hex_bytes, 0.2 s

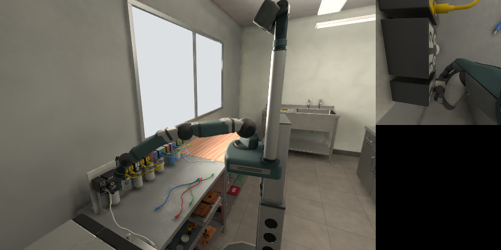R -503 593 880, -89 39 -23, 34 91 22, 0, tips 11 37 104, 19 58 106, 7 46 61. Base. Camera 768, -1 25 97, 100 4 0

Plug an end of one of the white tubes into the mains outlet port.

7EE8287D6800800800FFF8008008008008008008008008008048007FF
